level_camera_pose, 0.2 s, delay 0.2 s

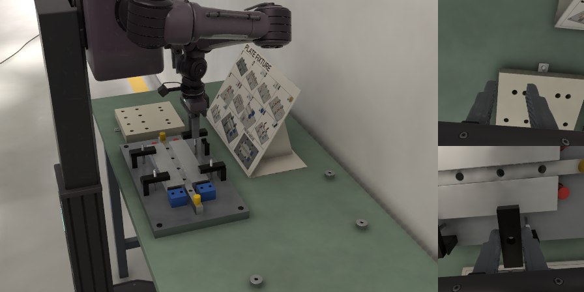R -74 842 1525, 0 100 0, -34 0 94, 24. L -146 796 1905, 0 100 0, 33 0 -94, 36. Base. Camera 963, 0 50 86, 100 0 0
R481711631500600500466500594024 L464699726500600500533500406036 B500500500

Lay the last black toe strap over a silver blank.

R482711637500600500467500594000 L463699726
